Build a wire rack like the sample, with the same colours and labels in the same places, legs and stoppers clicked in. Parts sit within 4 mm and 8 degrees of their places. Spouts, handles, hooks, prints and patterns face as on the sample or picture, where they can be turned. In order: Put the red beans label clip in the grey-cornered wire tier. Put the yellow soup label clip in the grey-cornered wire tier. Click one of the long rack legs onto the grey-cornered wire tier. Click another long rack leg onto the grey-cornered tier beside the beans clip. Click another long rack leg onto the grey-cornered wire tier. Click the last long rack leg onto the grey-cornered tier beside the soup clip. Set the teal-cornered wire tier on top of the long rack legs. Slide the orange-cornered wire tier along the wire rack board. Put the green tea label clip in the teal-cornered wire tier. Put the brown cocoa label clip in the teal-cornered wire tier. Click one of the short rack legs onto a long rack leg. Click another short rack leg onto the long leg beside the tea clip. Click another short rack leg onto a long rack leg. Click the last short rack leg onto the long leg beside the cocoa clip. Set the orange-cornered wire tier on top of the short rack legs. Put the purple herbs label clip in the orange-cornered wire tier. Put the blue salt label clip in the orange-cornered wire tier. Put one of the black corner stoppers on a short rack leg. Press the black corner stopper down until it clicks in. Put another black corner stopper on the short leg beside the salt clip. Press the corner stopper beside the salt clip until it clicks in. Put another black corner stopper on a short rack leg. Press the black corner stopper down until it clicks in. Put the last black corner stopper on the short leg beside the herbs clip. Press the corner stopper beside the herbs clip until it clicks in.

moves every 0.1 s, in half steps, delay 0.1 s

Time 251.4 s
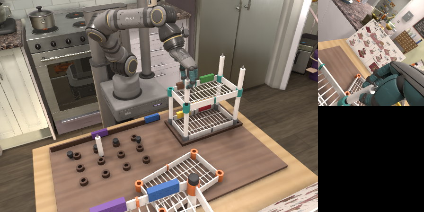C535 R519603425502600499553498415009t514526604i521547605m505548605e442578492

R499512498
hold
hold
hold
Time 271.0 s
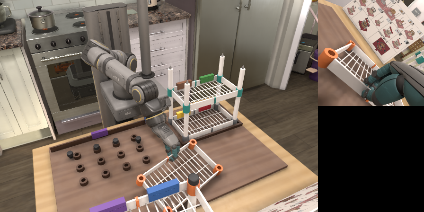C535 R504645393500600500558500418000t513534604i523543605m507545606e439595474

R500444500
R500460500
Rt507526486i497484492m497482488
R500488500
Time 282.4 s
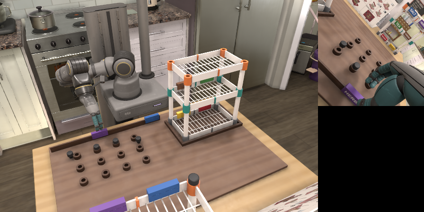C535 R439647433500600500541500409032t512517605i520562606m506561605e391640513

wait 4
R502500499
hold
hold
R503518498t500506500i500494500m500495500e498496511
R503534498e497494518
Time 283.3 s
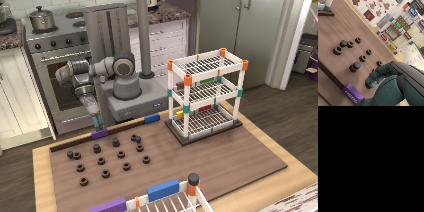C535 R439647433500600500540500409030t513518605i520560606m506560605e391640514

R503548498t500506500i500494500m500495500e495500527
R502548499t500505500i500494500m500495500e498510523
R500536500t500505500i500494500m500495500
R500520500t500505500i500493500m500495500
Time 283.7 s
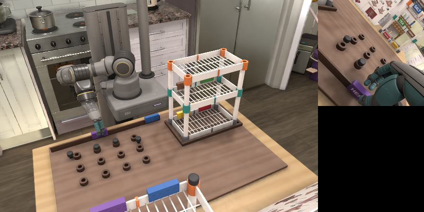C535 R440655433500600500540500409016t513525605i520553606m506554605e391640517

R502508499t500505500i500493500m500495500
R502504499t500505500i500493500m500495500
Rt500501500i500498499m500495500
Rt500503499i499498499m500498500
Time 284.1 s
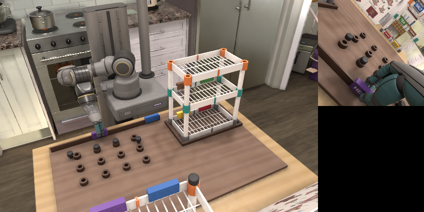C535 R440656433500600500540500409009t513527605i521548607m506549606e391641517

Rt501508498i499494498m500498499
Rt501513496i499492498m499496498
Rt502516495i498490497m499495497
hold
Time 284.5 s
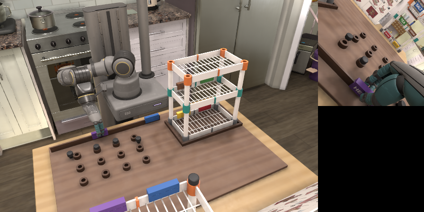C535 R440656433500600500540500409007t513528605i521547606m505548605e391641517

R500492500m500495497
R500472500
R506444501
R518416505e500454474
R536398513e502444466
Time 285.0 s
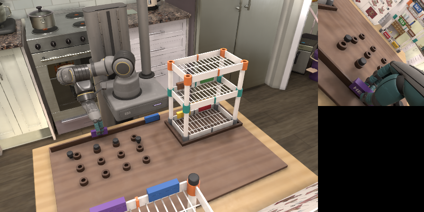C535 R440651433500600500540500408007t513528605i520547606m506548605e390637516

R557390523
R577390532
R588394539500498500500
R596398539e522422456
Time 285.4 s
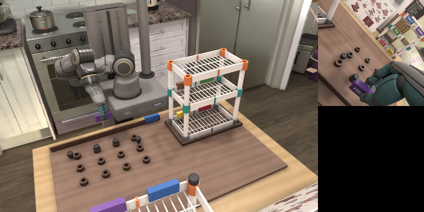C535 R447636436500600500540500408007t512528605i520547606m506548605e391628511

R596402539e529420453
R598402540e537418453
R600402538
R600404538
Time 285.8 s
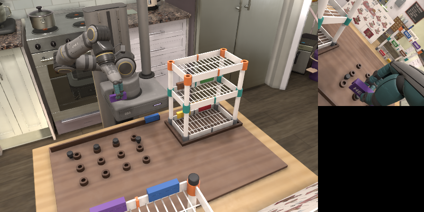C535 R462619443499600500541500409007t512528605i520547606m506548605e395615504

R601404536
R602406535
R604406534
R607410531
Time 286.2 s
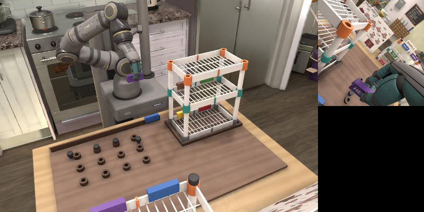C535 R480602450499600500541500409007t512528605i520547606m506548605e408596497

R609412530502498499500e593420479
R615422529
R622432525
R624454521499500498500
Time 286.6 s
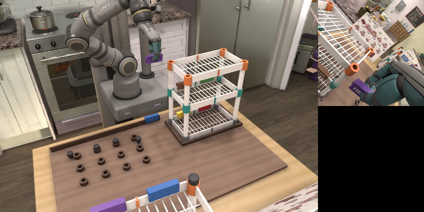C535 R498588455499600501542501409007t512528605i520547606m506548605e424583495

R621480516
R602508511
R571530505
R540534500
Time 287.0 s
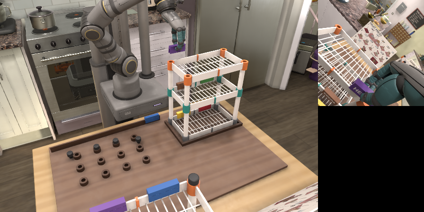C535 R517585458500600500541501409007t512528605i520547606m506548605e437576496

R516526499
hold
hold
hold
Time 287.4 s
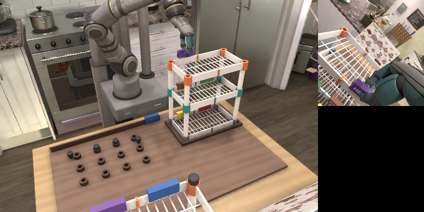C535 R520589458500600500542500409007t512528605i520547606m506548605e438576496

hold
hold
hold
R498498497
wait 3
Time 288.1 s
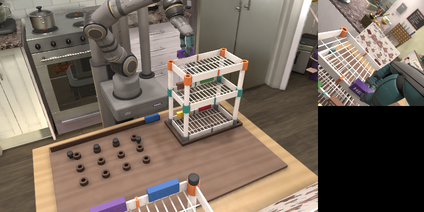C535 R520589458500600500542500409007t512528605i520547606m506548605e437576496

R499500498
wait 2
R499500498500504500500
R498502501501514497500
R498504501501518497500
R498508501
R500512500
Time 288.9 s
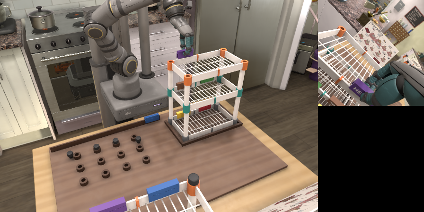C535 R520589458501600500537500407007t512528605i520547606m506548605e438576497

R499514498
R499516498
R499516498
R499516498
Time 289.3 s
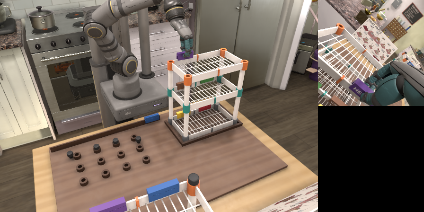C535 R520592458501600500534500406007t512528605i520547606m506548605e437576497

R500516500
R500516500
R500516500
R499514498
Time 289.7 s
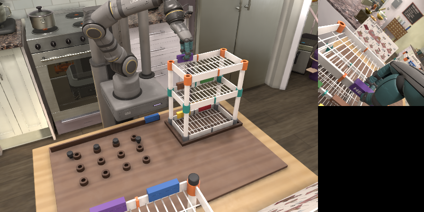C535 R520594458501600500534500406007t512528605i520547606m506549605e436576497

R499500498
hold
hold
hold
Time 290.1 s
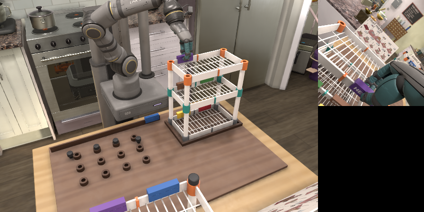C535 R520594458502600500534500406007t512528605i520547606m506549605e436576497

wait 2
R500500500t503513496m499496499
Rt501506499i499496499m500498500
R500498500t500499500i500501500m500500499
R499494498t500499500m500501500
R499480498t500498500i500502500m500502500
R499462498t500498500i500502500m500502500
R502448499t500497500i499504500m500504500
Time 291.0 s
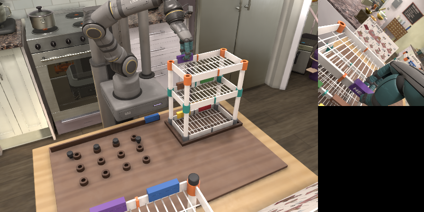C535 R520593458501600500534500406011t512526605i521549607m505550605e436576497

R502446499t500492499i499511499m500509500
R499460498t501488499i499511499m500514500
R499476498i500513499
hold
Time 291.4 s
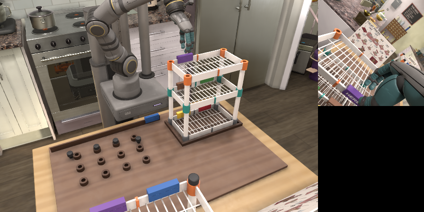C535 R520585458501600500534500406031t512517604i519559606m506562605e440574498

hold
hold
hold
B500504500
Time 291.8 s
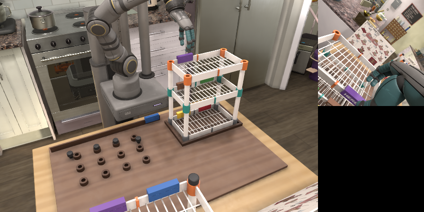C535 R520584458501600500534500406040t513513604i520566605m506566605e440574498

B499514500
B498530500
R506500501500500500500 B498546500
R507500503 B497557500
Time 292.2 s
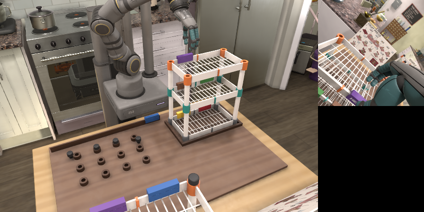C535 R525584461502600500534500406041t513513604i520566605m506566605e445574501

B497562500
B497561500
B497555500
B497545500
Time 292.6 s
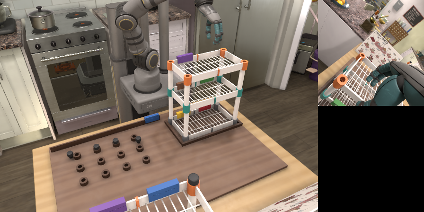C535 R550584474501600500534500406041t513513604i520566605m506566605e470574514

B498531500
hold
hold
hold
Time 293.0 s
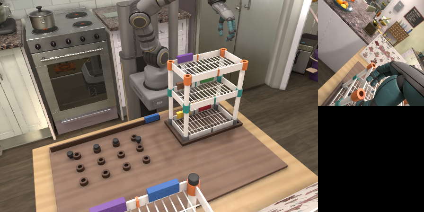C535 R557584478501600500534500406041t513513604i520566605m506566605e477574518

hold
hold
hold
R499500498
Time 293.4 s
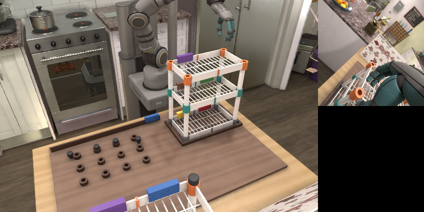C535 R557584478502600500534500406041t513513604i520566605m506566605e477574518

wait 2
R480508498t500501500i500498500m500498500
R458516498t500505500
R422526504t500503500i500498500m500498500
R395534510
